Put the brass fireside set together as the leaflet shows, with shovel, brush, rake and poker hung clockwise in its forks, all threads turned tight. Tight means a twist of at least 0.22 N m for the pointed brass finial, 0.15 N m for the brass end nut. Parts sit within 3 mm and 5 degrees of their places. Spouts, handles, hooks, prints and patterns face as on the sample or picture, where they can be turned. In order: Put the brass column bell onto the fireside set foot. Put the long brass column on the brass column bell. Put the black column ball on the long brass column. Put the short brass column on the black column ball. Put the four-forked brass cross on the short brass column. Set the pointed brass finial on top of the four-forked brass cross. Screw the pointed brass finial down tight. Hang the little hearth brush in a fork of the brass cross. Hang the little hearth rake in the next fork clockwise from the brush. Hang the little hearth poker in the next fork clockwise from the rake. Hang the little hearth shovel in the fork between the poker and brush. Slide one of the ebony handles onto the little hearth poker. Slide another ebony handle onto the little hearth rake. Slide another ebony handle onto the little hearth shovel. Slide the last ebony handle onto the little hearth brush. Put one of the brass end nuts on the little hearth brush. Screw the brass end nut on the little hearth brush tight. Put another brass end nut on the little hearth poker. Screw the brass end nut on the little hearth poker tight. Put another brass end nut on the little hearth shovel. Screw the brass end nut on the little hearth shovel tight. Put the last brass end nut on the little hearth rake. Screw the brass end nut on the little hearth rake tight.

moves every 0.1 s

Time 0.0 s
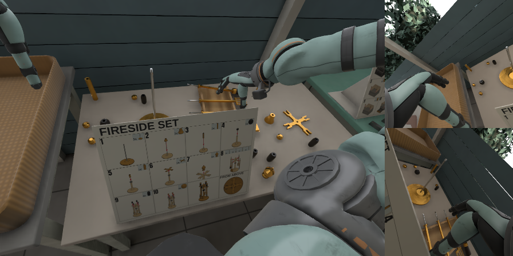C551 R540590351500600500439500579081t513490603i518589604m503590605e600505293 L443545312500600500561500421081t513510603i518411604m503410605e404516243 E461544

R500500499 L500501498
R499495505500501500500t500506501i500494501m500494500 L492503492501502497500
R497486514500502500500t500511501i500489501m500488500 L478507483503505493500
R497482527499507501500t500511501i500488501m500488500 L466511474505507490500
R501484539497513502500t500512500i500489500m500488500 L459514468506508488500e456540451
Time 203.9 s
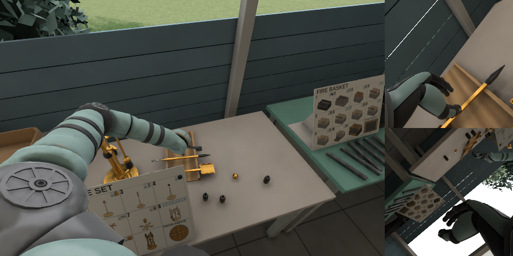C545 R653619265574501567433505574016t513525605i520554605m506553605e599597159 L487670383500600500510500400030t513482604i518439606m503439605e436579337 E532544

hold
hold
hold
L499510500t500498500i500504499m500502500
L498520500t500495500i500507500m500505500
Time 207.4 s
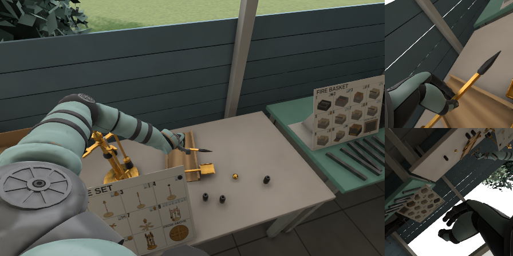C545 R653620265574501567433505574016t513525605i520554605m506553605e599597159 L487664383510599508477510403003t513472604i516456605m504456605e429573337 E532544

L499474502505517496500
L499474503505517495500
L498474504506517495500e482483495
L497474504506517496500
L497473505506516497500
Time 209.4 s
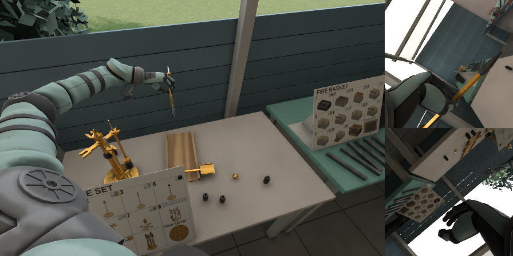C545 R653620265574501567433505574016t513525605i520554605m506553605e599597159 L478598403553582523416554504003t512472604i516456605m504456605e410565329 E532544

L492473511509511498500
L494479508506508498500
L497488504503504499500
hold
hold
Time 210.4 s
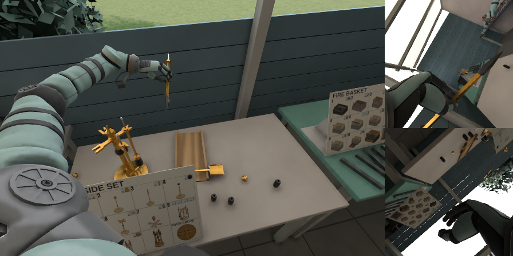C545 R652620265574501567433505574016t513525605i520554605m506553605e597597157 L476590406557579523418554516003t512472604i516456605m504456605e417563334 E532544

B485520553
B486518549
B490513536
B495506518
Lt501483494m500506497 B498505513
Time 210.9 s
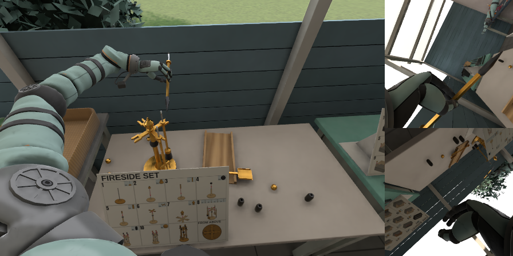C545 R653619265574501567433506574016t513525605i520554605m506553605e601597159 L477591406558578523418555516003t512472604i516456605m504456605e417563332 E532544

B496510525
B493518542
B491523551
B491523551
B493519543
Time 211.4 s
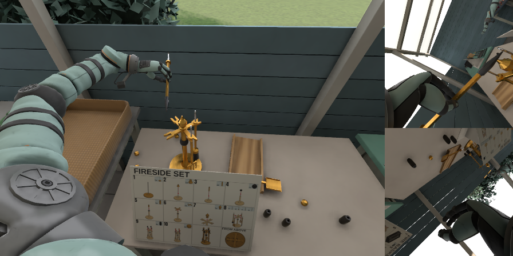C545 R653619265574501567433506574016t513525605i520554605m506553605e601597156 L477591406558578523418555516003t512472604i516456605m504456605e420563333 E532544

B496511527
hold
hold
hold
hold
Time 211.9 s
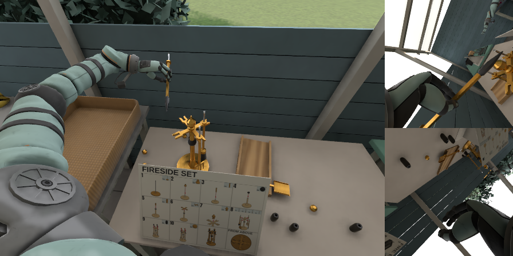C545 R652620266574501567433505574016t513525605i520554605m506553605e598597160 L476590406557579523418555516003t512472604i516456605m504456605e414563333 E532544

hold
hold
hold
hold
L492504489505503499500
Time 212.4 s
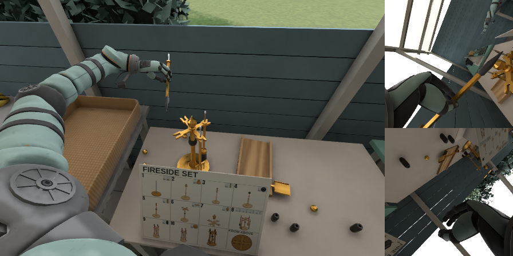C545 R653620265574501567433505574016t513525605i520554605m506553605e599597159 L476591405557578524418555517003t512472604i516456605m504456605e415563332 E532544

L482509480511505497500
L476514474514506496500
L476517470516507496500
L479519468517508495500
L482522468517508495500
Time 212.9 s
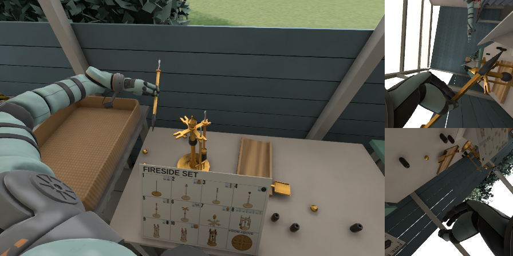C545 R653620265574501567433505574016t513525605i520554605m506553605e599597159 L464599391567564537426552542003t512472604i516456605m504456605e401566321 E532544

L485525468517507496500
L487526469517507496500
L491528470517506496500
L495530471517506496500
L499532472518506496500
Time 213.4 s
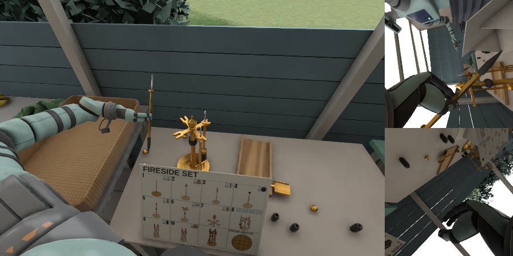C545 R653620265574501567433505574016t513525605i520554605m506553605e599597159 L459613375576545547436540566003t512472604i516456605m504456605e392573309 E532544

L503532475518505496500
L507533477518505496500
L510533479518505496500
L514533481518504496500
L517532484518503496500
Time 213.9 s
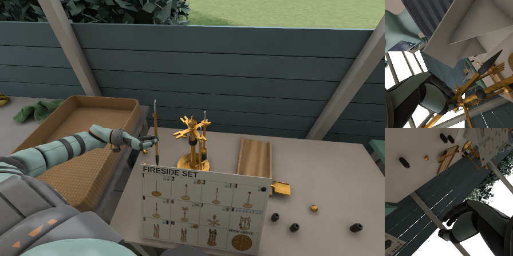C545 R653620265574501567433505574016t513525605i520554605m506553605e599597159 L465630363583520552445519581003t512472604i516456605m504456605e394588302 E532544

L520531487518503496500
L521530490517503496500
L520525493514502496500
L516518497511502497500
L511511500506501499500
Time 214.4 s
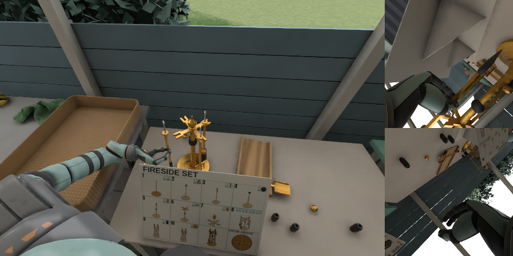C545 R653620265574501567433505574016t513525605i520554605m506553605e599597159 L475642359586500551449501586003t512472604i516456605m504456605e403601301 E532544

L507505502
L503502502
hold
hold
hold
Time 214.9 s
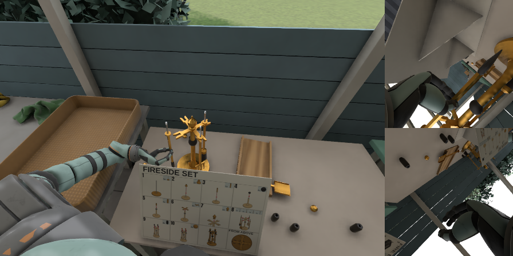C545 R653620265574501567433505574016t513525605i520554605m506553605e599597159 L476643360586500551449501586003t512472604i516456605m504456605e405602302 E532544

L504503501501500500500
L509506502502500500500
L511507504
L511505506
L511504507
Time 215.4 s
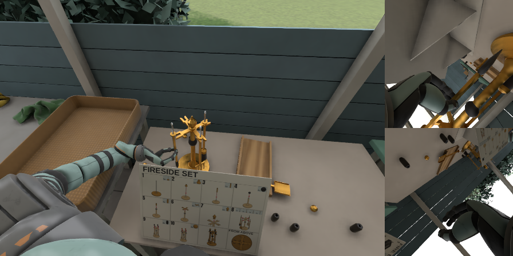C545 R653620265574501567433505574016t513525605i520554605m506553605e599597159 L481645362586499551449499586003t512472604i516456605m504456605e409605304 E532544

L511505506
L510505506
L510505506
L507505504
L503505502
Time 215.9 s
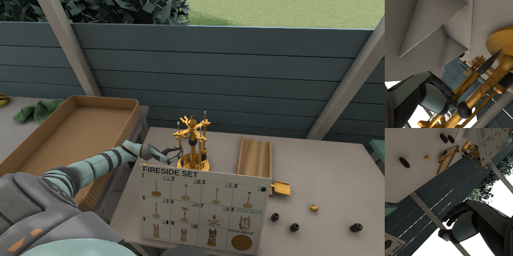C545 R653620265574501567433505574016t513525605i520554605m506553605e599597159 L486648365586499551449499586003t512472604i516456605m504456605e415606307 E532544

L501504501
L500502500
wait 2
Lt500487496i500508497m500504498
Lt500495499i500503499m500502499
Lt500501500i500499500m500499500
Lt500501500i500499500m500499500
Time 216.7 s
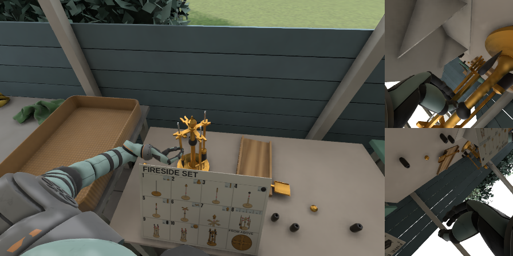C545 R653620265574501567433505574016t513525605i520554605m506553605e599597159 L486648365586499551449499586005t512473604i517455605m504455605e415607307 E532544

Lt500502500i500498500m500498500
Lt500502500i500498500m500497500
Lt500504500i500494500m500494500
Li500493500m500494500
Lt501500500i501494500m500495500
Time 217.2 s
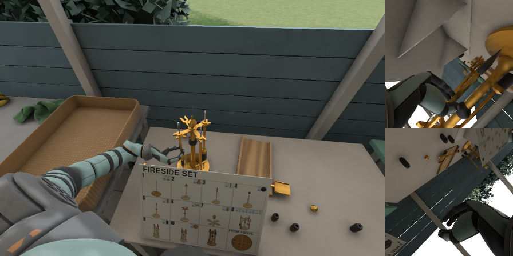C545 R653620265574501567433505574016t513525605i520554605m506553605e599597159 L486648365586499551449499586015t512477604i517450605m504449605e415607307 E532544

hold
hold
hold
hold
L498501499i500499500m500499500
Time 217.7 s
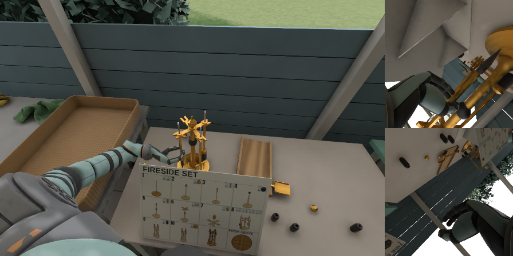C545 R653620265574501567433505574016t513525605i520554605m506553605e599597159 L486648365586499551449499586016t513475604i518446605m504447605e415607307 E532544

L490501494t500506500i500493500m500493500
L479500488
L470490487497500505500t500506500
L466479490493501511500t500503500
L471466497491501514500
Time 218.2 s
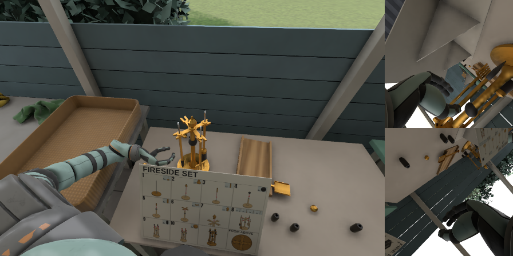C545 R653620265574501567433505574016t513525605i520554605m506553605e599597159 L476646361586506551449499586029t513481604i518440605m504440605e403599302 E532544

L479457504491501514500
L489452509491502514500
L497450512491502514500
L504449513491502514500
L510450512491502514500
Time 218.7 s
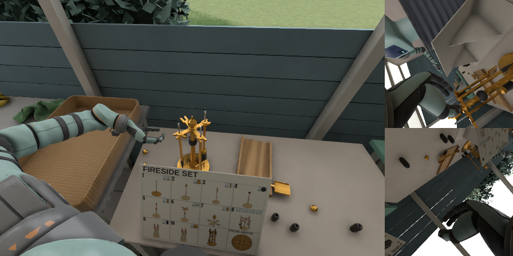C545 R653620265574501567433505574016t513525605i520554605m506553605e599597159 L469619365580541544451500587030t512482604i518439605m504440605e392572309 E532544

L518453512492502515500
L523456511492502514500
L524464508494501509500
L522474505
L512487502499500501500
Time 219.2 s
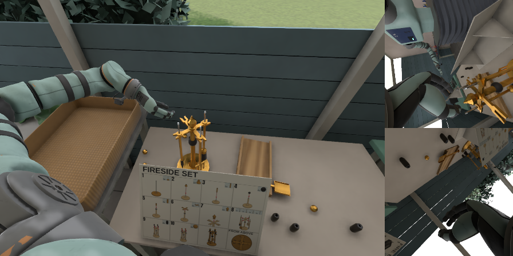C545 R653620265574501567433505574016t513525605i520554605m506553605e599597159 L480598370570561537453500588030t512482604i518439605m504440605e397558319 E532544

L503497500
hold
hold
B500499499
B502495490
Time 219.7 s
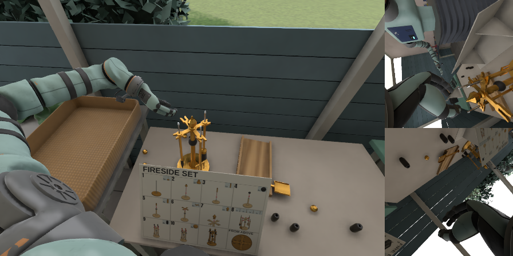C545 R653620265574501567433505574016t513525605i520554605m506553605e599597159 L481597370570562537453500588030t512482604i518439605m504440605e398558319 E532544

B506486474
B511477458
B513470446
B514466439
B514465438
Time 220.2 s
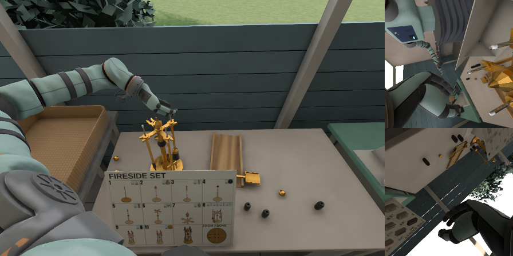C545 R653620265574501567433505574016t513525605i520554605m506553605e600597156 L481597370570561537453500588030t512482604i518439605m504440605e403558321 E532544

B513469443
B511476455
B507484471
B503493487
B505495487
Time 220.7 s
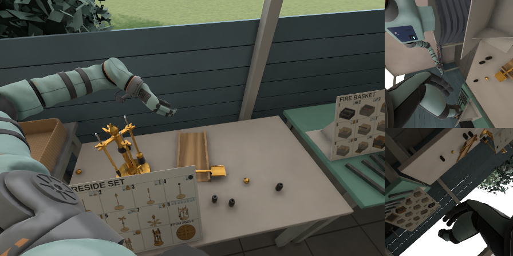C545 R652620265574501568433505574016t513525605i520554605m506553605e598597159 L481597370570562537453500588030t512482604i518439605m504440605e397558320 E532544

B513491474
B520484457
B525478444
B529475438
B529476438
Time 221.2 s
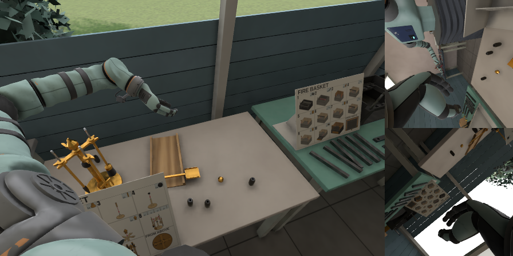C545 R653620265574501567433505574016t513525605i520554605m506553605e599597159 L481597370570562537453500588030t512482604i518439605m504440605e398558319 E532544

B525478444
B520483455
B513489471
B505496488
hold
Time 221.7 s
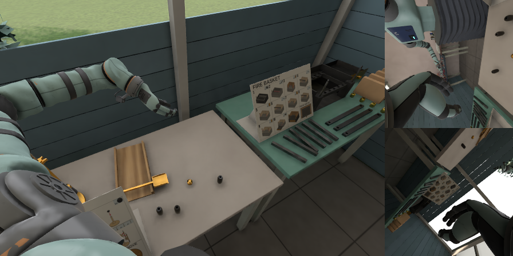C545 R652620265574501567433505574016t513525605i520554605m506553605e598597159 L480597370570562537453500588030t512482604i518439605m504440605e396558319 E532544

hold
hold
hold
hold
hold
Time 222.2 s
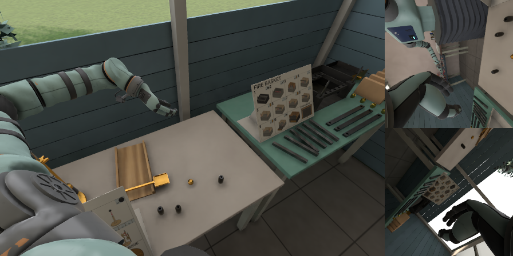C545 R653620265574501567433505574016t513525605i520554605m506553605e599597159 L481597370570562537453500588030t512482604i518439605m504440605e398558319 E532544

hold
L499503498
L499515494497498503500
L499528490495495507500
L497537486493494510500
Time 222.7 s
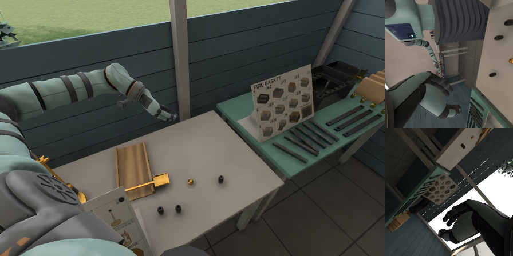C545 R653620265574501567433505574016t513525605i520554605m506553605e599597159 L481603368565566537450501587030t512482604i518439605m504440605e397559319 E532544

L493542484492495512500
L489544483492496513500
L485544483492497513500
L482542484493498513500
L480541485493500513500
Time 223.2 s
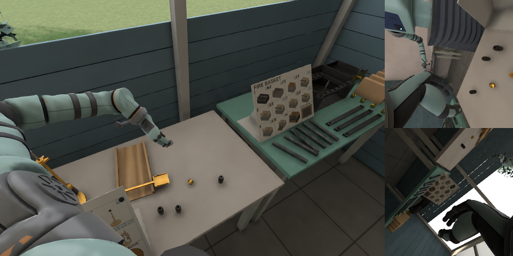C545 R653620265574501567433505574016t513525605i520554605m506553605e599597159 L473627359545584530444501583030t512482604i518439605m504440605e397562318 E532544

L477540485493502513500
L475539486493503513500
L473538487493504513500
L470536488493506514500
L469535489493507514500
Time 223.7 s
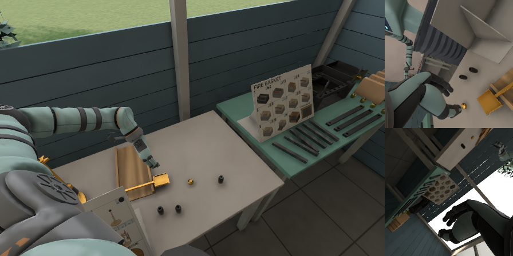C545 R653620265574501567433505574016t513525605i520554605m506553605e599597159 L458648351524596516450499587030t512482604i518439605m504440605e399567320 E532544

L469534490493508514500
L470534491493510513500
L473532493494510512500
L481528496495509510500
L490522498497507507500
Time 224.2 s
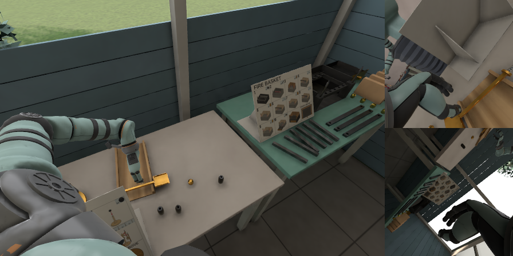C545 R653620265574501567433505574016t513525605i520554605m506553605e599597159 L443664347505600502464500593030t512482604i518439605m504440605e407576323 E532544

L496515499499504504500
L499510500
L500505500500500501500
L500502500
hold
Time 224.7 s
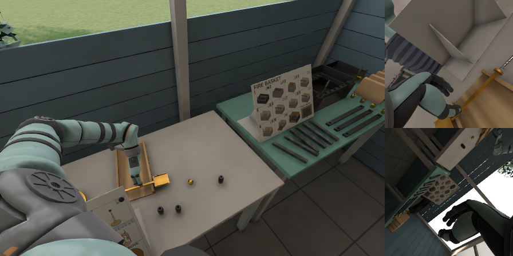C545 R653620265574501567433505574016t513525605i520554605m506553605e599597159 L442670347500600500469500595030t512482604i518439605m504440605e410579324 E532544

hold
L501510499t500497500i500503500m500502500
L501520499t500495500i500505500m500504500
L501523499t500495500i500505500
L500523499t500495500i500505500m500504500
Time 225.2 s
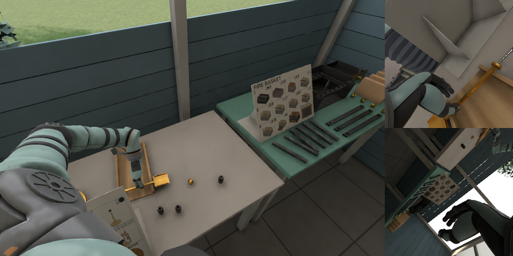C545 R653620265574501567433505574016t513525605i520554605m506553605e599597159 L442678346500600500468500595021t513478604i518444605m504443605e413584324 E532544

L500521500t500498500i500502500m499500500
L500518500t501493498i500505498m500502499
L500511500t500500499i500501500m500499500
Lt500494499i500505499m500502500
Lt501489497i500508498m500504499
